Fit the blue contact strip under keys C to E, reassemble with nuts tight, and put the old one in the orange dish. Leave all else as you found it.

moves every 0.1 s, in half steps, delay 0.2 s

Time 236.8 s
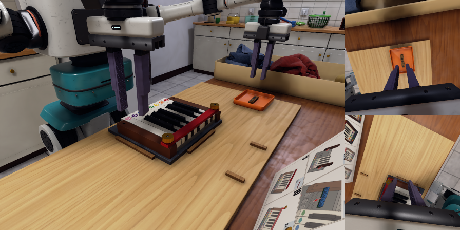C527 R477548351500600500409500541040e403476336 L572557433500600500578500438024e538499499

hold
hold
hold
hold
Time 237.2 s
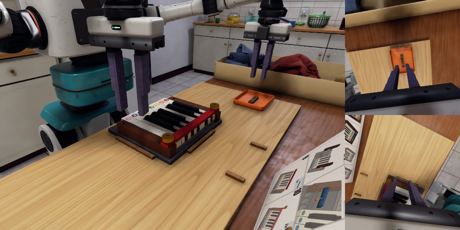C527 R477548351500600500409500541040e403476336 L572557433500600500578500438024e538499499

done
